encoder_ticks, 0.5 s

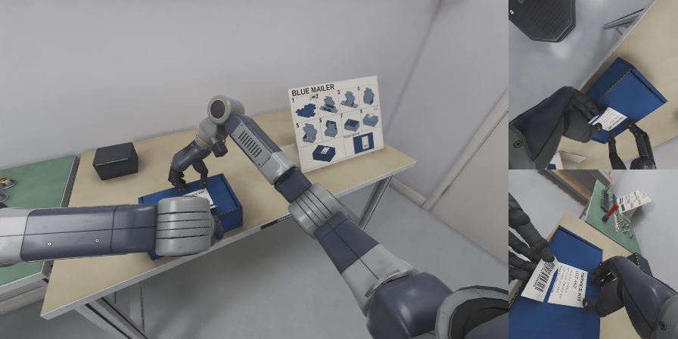R joints 0 75 -36 50 70 -92 -50, 582 35 955, 1 0 -100, 5 100 0, 36, tips 15 21 124, 21 72 125, 4 73 125, -12 73 122, -27 75 109. L joints 17 100 -90 115 62 -89 -82, 469 28 971, 96 -3 -28, 28 3 96, 16, tips 16 -32 125, 21 -62 126, 4 -62 125, -13 -62 122, -28 -65 109. Torso joints 491. Base. Camera 115 -22 1364, 76 -20 -62, -26 -97 0
2051,2902,1635,2619,2841,996,1484,36,15,21,124,21,72,125,4,73,125,-12,73,122,-27,75,109,2242,3184,1025,3351,2754,1037,1120,16,16,-32,125,21,-62,126,4,-62,125,-13,-62,122,-28,-65,109,491,0,0,2048

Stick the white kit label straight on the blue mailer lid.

2052,2895,1633,2614,2840,999,1477,38,14,20,125,21,72,125,3,72,125,-12,73,122,-27,74,109,2272,3156,1111,3239,2938,1038,978,1,16,-39,123,21,-56,125,4,-58,125,-13,-57,122,-28,-59,109,490,0,0,2048
